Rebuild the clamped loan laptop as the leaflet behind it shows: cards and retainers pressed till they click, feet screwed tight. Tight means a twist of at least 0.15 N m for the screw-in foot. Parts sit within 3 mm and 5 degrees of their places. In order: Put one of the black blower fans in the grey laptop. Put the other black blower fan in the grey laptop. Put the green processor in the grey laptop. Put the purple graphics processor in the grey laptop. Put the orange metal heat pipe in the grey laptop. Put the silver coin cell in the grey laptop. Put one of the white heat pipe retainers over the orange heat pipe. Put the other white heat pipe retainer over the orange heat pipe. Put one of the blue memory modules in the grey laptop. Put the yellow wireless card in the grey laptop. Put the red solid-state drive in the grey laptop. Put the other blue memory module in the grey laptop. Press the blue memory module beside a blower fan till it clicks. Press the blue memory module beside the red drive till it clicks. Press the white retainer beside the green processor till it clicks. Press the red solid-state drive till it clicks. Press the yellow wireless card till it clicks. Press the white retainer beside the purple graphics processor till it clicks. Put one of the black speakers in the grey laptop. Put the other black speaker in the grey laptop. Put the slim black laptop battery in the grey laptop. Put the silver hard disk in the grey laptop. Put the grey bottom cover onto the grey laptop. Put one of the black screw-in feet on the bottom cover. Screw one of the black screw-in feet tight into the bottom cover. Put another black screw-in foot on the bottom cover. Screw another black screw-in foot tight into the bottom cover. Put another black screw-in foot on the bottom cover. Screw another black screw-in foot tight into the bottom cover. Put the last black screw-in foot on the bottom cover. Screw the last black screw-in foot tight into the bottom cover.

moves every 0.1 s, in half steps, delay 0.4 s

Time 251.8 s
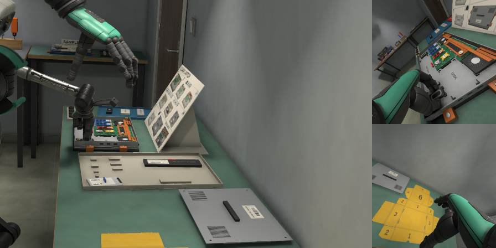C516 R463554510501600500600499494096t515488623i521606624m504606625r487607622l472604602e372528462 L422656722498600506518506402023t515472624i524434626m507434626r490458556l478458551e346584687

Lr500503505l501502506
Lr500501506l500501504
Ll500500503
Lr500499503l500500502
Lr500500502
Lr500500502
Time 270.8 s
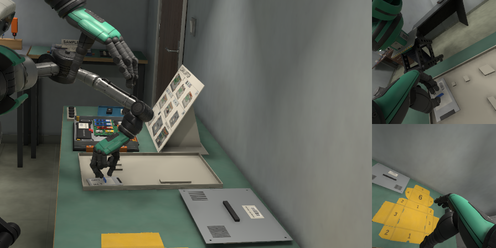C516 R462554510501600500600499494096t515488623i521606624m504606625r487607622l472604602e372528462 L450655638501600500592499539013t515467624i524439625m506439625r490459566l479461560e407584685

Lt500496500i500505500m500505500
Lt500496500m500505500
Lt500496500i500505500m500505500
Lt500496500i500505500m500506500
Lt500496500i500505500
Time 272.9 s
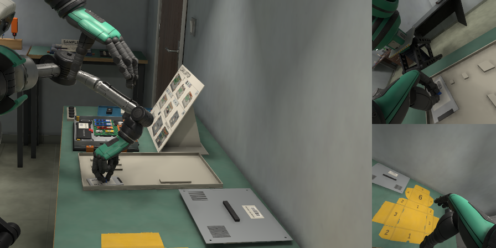C516 R463554510501600500600499494096t515488623i521606624m504606625r487607622l472604602e372528462 L450659638500600500592500538000t515461624i523447625m507447625r490459558l479459553e408585684

L496452513500490500500
L492454543500480500500
L489462576500470500500
L487478604500460500500
L484492622499450502500
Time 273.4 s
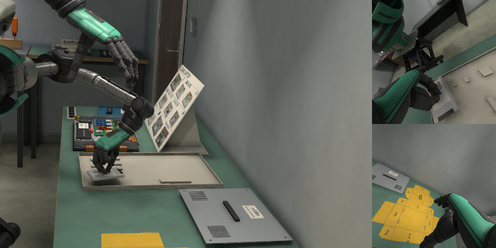C516 R463554510500600500600500494096t515488623i521606624m504606625r487607622l472604602e372528462 L450651639501600500592499540000t515461624i523447625m507448625r490458557l478459552e406584686

L482500630499444502500
L480500631502440501500
L480498631502438501500e443510503
L482498632502436501500e456512500
L484500631502438501500e471508498
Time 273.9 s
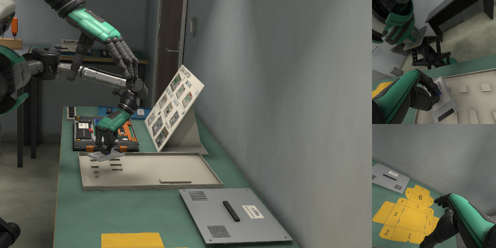C516 R462554510501600500600499494096t515488623i521606624m504606625r487607622l472604602e372529462 L447644664500600499572500570000t515461624i523447625m507448625r490458557l478459552e390585691

L484500631502440501500e488502499
L483500628502444501500e504500499
L484500624502450499500
L486504608502460499500
L492508589502470501500
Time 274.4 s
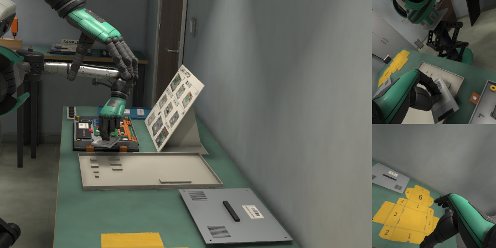C516 R463554510501600500600499494096t515488623i521606624m504606625r487607622l472604602e372529462 L442644699500600499522501597000t515461624i523447625m507448625r490458557l478459552e376587693

L495516561502482501500t502477490i498510496m498512493r500499499
L498520537504492501500
L501518517
L503510505
L502504501m500511494
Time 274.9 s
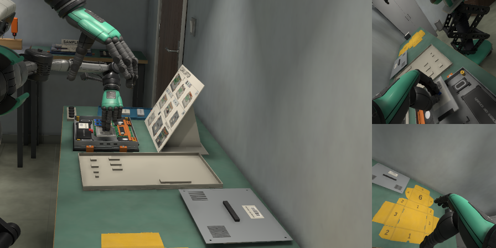C516 R462554510501600500600499494096t515488623i521606624m504606625r487607622l472604602e372529462 L438646727500600499483501599000t515461624i523447625m507448625r490458557l478459552e383586692

L500500500
hold
hold
hold
L500506500498502499500
L500512500498504499500
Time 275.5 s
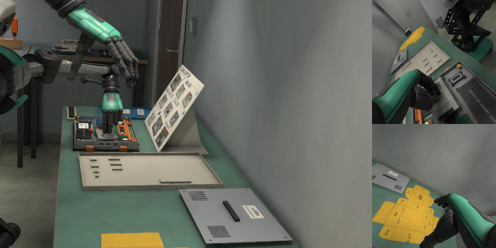C516 R462554510501600500600499494096t515488623i521606624m504606625r487607622l472604602e372529462 L438649731500600500482500598000t515460623i523446625m504448625r490457556l478459551e390587691

L502516501496508501500
L500516500495508503500t501478490m501510494
L500516500495508503500
L499514498497506503500e567552467
L502510494499504502500e549546474
L501506496500504500500t501483494i499508497m500508496e517526484
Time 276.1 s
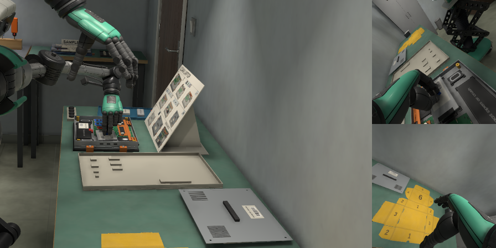C516 R462554510501600500600499494096t515488623i521606624m504606625r487607622l472604602e372529462 L438652731500600498485502599000t515460623i523446625m504448625r490457556l478459551e395588690

Lt500494498i500502499m500503499e501508496
Lt500500499i500499500m500499500
Lt500500499i500498500m500498500
Lt500501499i500497500m500497500
Lt500501500i500496500m500497500
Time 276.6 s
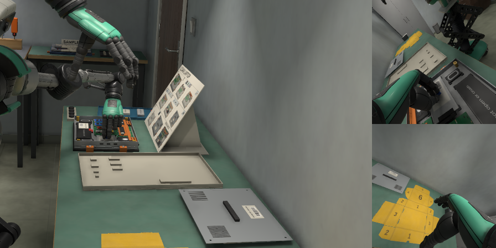C516 R463554510501600500600499494096t515488623i521606624m504606625r487607622l472604602e372529462 L438655730498600496489504599000t514461624i523447625m505448624r490457556l478459551e407598684

Lt500503500i500495500m500495500
Li500494501m499495501
Lt500503500m500497501
hold
hold
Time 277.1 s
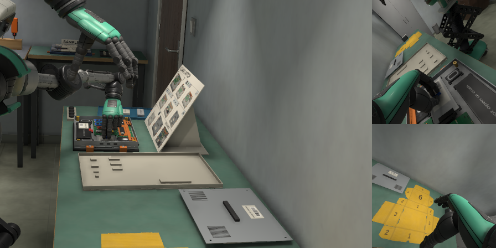C516 R462554510501600500600499494096t515488623i521606624m504606625r487607622l472604602e372529462 L438655730498600496490504599004t514464623i523445625m505445624r490457556l478459551e407598684

Lt500499500
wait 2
L499502502500492500500m499499501
L499502504500486500500
L496502505500486500500m500499500r500501501l500501501
L496500505500490500500t500500501m501499500r500502503l500501503
L498500506i500501500e488482505
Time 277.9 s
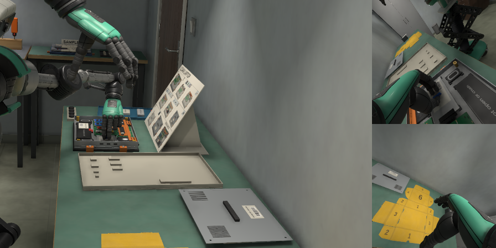C516 R462554510501600500600499494096t515488623i521606624m504606625r487607622l472604602e372529462 L438655730498600495490504599010t514466623i523441625m505442625r490457556l478459551e407598684

Lt500501501e484472512
Lt501502501r500500501e482476512
Lt501503501e485482510
Le483484508
L499502498
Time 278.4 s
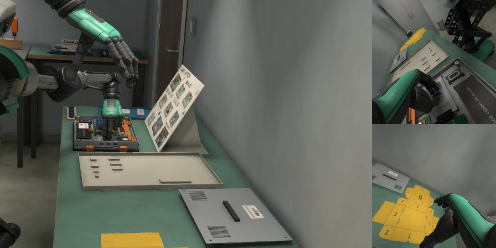C516 R463554510501600500600499494096t515488623i521606624m504606625r487607622l472604602e372529462 L438655731498600495481504598010t514464624i523439626m505440625r490459559l478460554e406598684

Lt500503500
hold
L500502500
hold
hold
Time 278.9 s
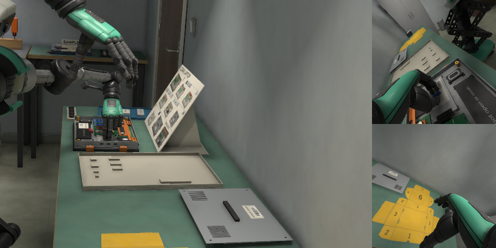C516 R463554510500600500600500494096t515488623i521606624m504606625r487607622l472604602e372529462 L438655731498600495481504598010t515465624i523440625m505440625r490459560l478460554e402593687

L500496500
L500492500
L498486499r500500502l501500501
L498478499t500500501m501499500r500500503l501501503
L500470500i501499500r500500503l501501504
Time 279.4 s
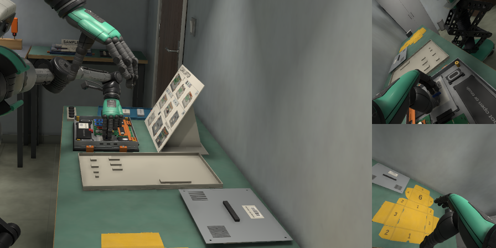C516 R462554510501600500600499494096t515488623i521606624m504606625r487607622l472604602e372529462 L438655731498600495481504598011t515466624i523440625m505440625r490459560l478460554e401593687

L500466500r500500503l500501503
L500474500
L500484500r500500502l500500501
L500492500r500500502
Ll501500501
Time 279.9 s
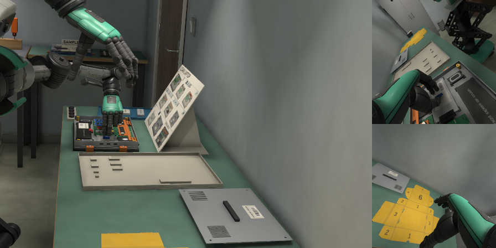C516 R462554510501600500600499494096t515488623i521606624m504606625r487607622l472604602e372529462 L438650731499600495481504598013t515468625i523440625m506440625r490459562l479461557e398589689

hold
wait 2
Lt500501500i500498501
Lt500510502i499487503m500507494
Lt500526502i497472502m499518475
Lt501538499i494463498m500517460
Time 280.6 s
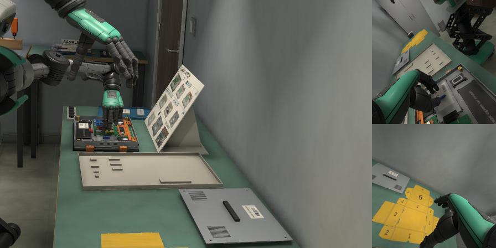C516 R463554510501600500600499494096t515488623i521606624m504606625r487607622l472604602e372529462 L438647731499600495481504598013t515467625i524439625m506439625r490459566l479461559e396587689

Lt501534496i495469495m500508460
Li494483496m501501477
hold
Lm500499496
Lm500499497
hold
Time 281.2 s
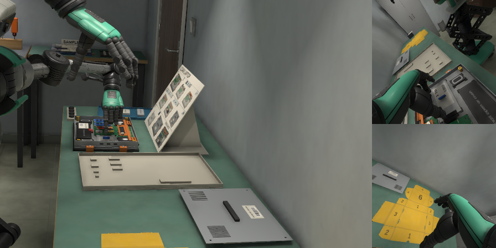C516 R462554510501600500600499494096t515488623i521606624m504606625r487607622l472604602e372529462 L438647731499600495481504598059t515503625i519401626m506458585r490459566l479461560e396587689

hold
hold
L505498491t500490501i500504501
L513496483500498500500t500485501i500510501
L525496470500494500500t500485498i500511501
L536498454500490500500t500487491i500513496
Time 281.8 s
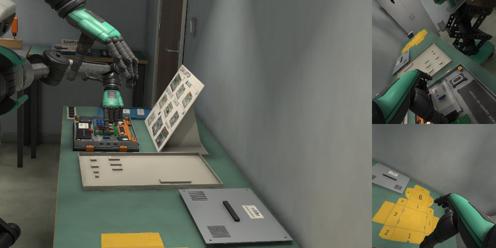C516 R462554510501600500600499494096t515488623i521606624m504606625r487607622l472604602e372529462 L438647731499600495481504598071t515512623i515395624m506457575r490459566l479461560e396587689

L552498434500484500500t501487483i500513488
L565498418500478500500t501490486i501513483
L574498409501474498500t500490491i501510487
L580498402501470498500t500489497i501510494
L583498397501466498500t500493499i501510499
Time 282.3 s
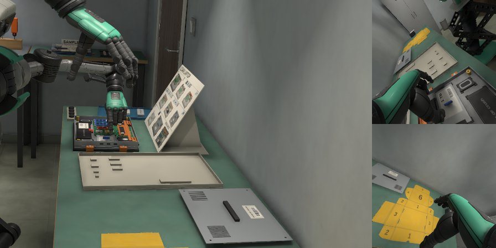C516 R462554510501600500600499494096t515488623i521606624m504606625r487607622l472604602e372529462 L443646725498600496477504597046t516494621i515409625m506457575r490459566l479461560e389586691

L583500397501464498500t500498500i500505500
L581502396501462498500i500504500
L583500397500460500500t500501500i500502500
L583500397500460500500t500499500
L583500397501458498500t500499499i500502499
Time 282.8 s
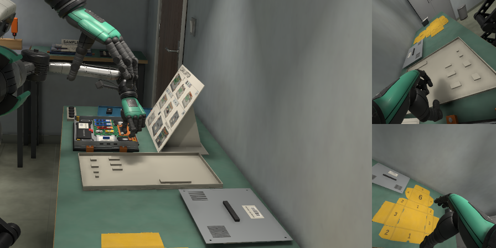C516 R462554510500600500600500494096t515488623i521606624m504606625r487607622l472604602e372529462 L463646700499600497454502589020t517477607i517428608m506457575r490459566l479461560e380587693

L583500397501458498500t501494498i501506497m500500498r500500498l500500499
L583502397501458498500t500499500i500501500m500499500r500501500l499500500
L583502397500458500500t501496499i501504499m500500499r500500499l500500499
L583502397500458500500t500500501i499497501m500500501r500500501l500500501e585482472
L584502395502458501500r500500501
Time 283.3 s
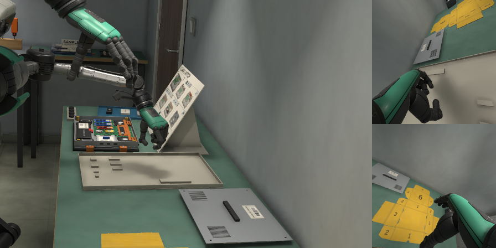C516 R463554510501600500600499494096t515488623i521606624m504606625r487607622l472604602e372529462 L485646673500600498426501567017t516477607i517432608m506457574r490459566l479461560e386586692

L585500397502458499500
L585504397502460499500
L585502397502462501500
L585502397502462501500e601490406
L585502399502464501500e595492392
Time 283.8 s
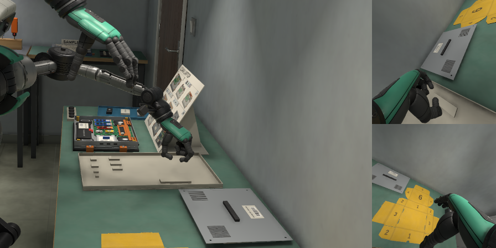C516 R462554510501600500600499494096t515488623i521606624m504606625r487607622l472604602e372529462 L506645645500600499406501534013t517473606i517433607m506457574r490460566l478461560e407582685

L582504401502466499500e586500381
L579508404502470499500e576514370
L566526419502476501500e556526376
L548542441502480501500
L528550466502486499500
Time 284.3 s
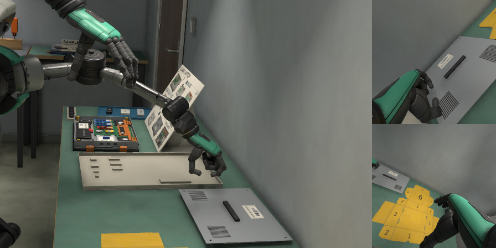C516 R463554510501600500600499494096t515488623i521606624m504606625r487607622l472604602e372529462 L529645618500600499400500500014t517474607i517432607m506457574r490460566l478461560e433579663

L512544487502492499500
L502530499
L500516500
L500506500
hold
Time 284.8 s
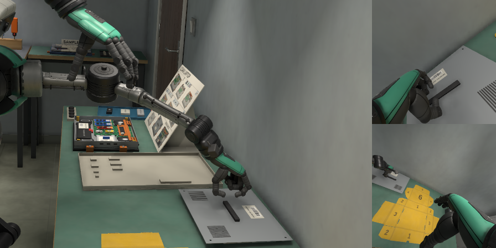C516 R463554510501600500600499494096t515488623i521606624m504606625r487607622l472604602e372529462 L544653599500600500402499480014t517474607i517432607m506457574r490460566l478461560e446586635

L499500502
L499500502
hold
hold
L501506496
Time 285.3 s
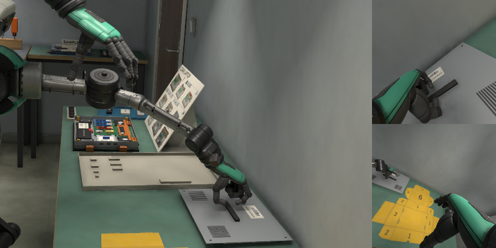C516 R463554510501600500600499494096t515488623i521606624m504606625r487607622l472604602e372529462 L544657599500600500402500479014t517474607i517432607m506457574r490460566l478461560e447588632

L504514493
L504520493
L502520494
L501514498
L500508500
L500504500
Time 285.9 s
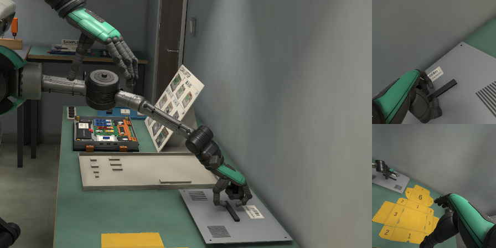C516 R462554510501600500600499494096t515488623i521606624m504606625r487607622l472604602e372529462 L544658598500600501402500479014t517474607i517432607m506457574r490460566l478461560e447590631

hold
hold
Lt501495500i501505501
hold
hold
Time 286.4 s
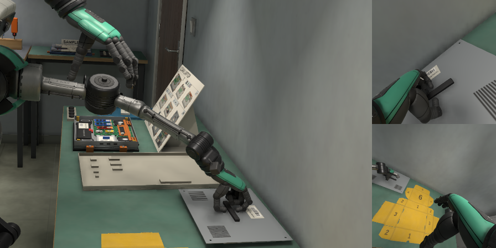C516 R462554510501600500600499494096t515488623i521606624m504606625r487607622l472604602e372529462 L545662597500600500402500479014t517474607i517432607m506457574r490460566l478461560e447592629

Lt500498500i500505500
Li500505500
Lt499504500i500505500
Li501505500
Lt500503500i501505500
Li500505500
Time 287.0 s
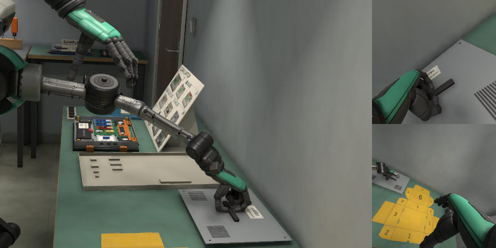C516 R462554510501600500600499494096t515488623i521606624m504606625r487607622l472604602e372529462 L545662597500600500402500479007t518469607i518438608m506457574r490460566l478461560e447592629

Lt501499500i500500499
Lt501490496i501507495m500500499r500500498l501500498
Lt502482491i503513490m500500497r500500497l501500497
Lt502478488i504519486
Lm500500497r500500497l501500497
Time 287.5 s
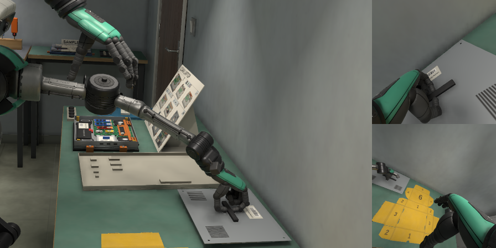C516 R463554510501600500600499494096t515488623i521606624m504606625r487607622l472604602e372529462 L545662597500600500402500479007t517472607i519445608m506457574r490460566l478461560e447592629

Lt502479487i505522485m500500497r500500497
Li505522484m500500497l501500498
Lt502479486m500500497r500500497l500500498
hold
Lm500500497r500499497l500500498
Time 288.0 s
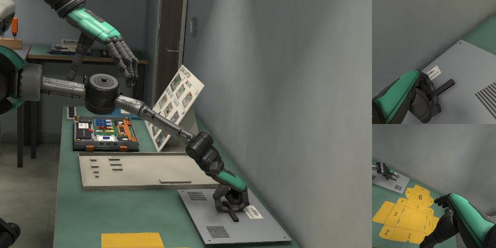C516 R462554510501600500600499494096t515488623i521606624m504606625r487607622l472604602e372529462 L545662597500600501402500479003t518468607i519444608m506457571r490460563l479461557e447592629

L500500500
L498496501m500500497l500499498
L494488500i505523483m500499498r499499498
L490476499
L490468497
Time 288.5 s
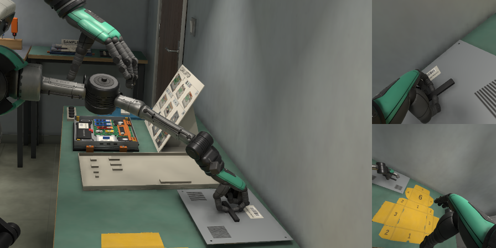C516 R462554510501600500600499494096t515488623i521606624m504606625r487607622l472604602e372529462 L545662597500600501402500479003t518468608i518443608m506457567r490460559l479461554e447592629

L495468496i505523482m500499499r500498499l500499499
L498464499
L500452500e500472508
L496440499e496464513
L484436498e493462523
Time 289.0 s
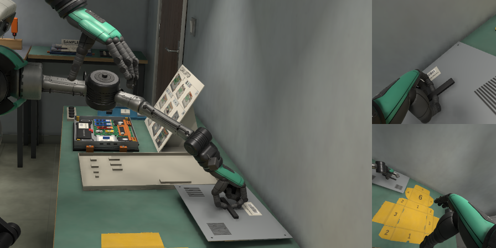C516 R463554510500600500600500494096t515488623i521606624m504606625r487607622l472604602e372529462 L543658597500600501402500479003t518468608i519444609m506456563r490459556l479460552e447589632

L460442493e486460542
L427458486e479460559
L402476481e473464565
L386490478e469470564
L382498477e473478553
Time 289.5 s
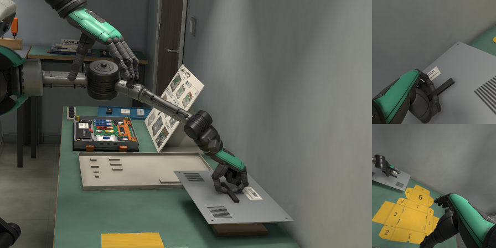C516 R463554510500600500600500494096t515488623i521606624m504606625r487607622l472604602e372529462 L542645597500600501402500478003t518468608i519444609m506455563r490457556l478459551e446581636

L386500476e475484543
L398500478e481488530
L414500482e486492521
L435498486e490492514
L455500491
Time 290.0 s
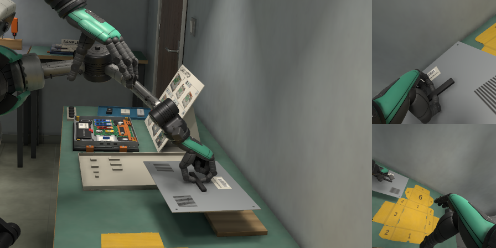C516 R463554510500600500600500494096t515488623i521606624m504606625r487607622l472604602e372529462 L517639592501600500402501479003t518468608i519444609m506455563r490457556l478459551e439573652

L471502494
L485498496
L494498498
hold
hold
